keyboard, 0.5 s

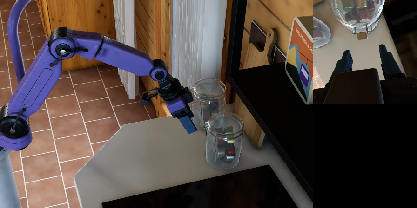R 96 1013 1201, 44 90 3, 8 0 -100, 55. Camera 1173, 0 62 79, 100 0 0

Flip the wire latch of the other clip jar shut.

> a60 r52 s4 i1 e1 l6 z39
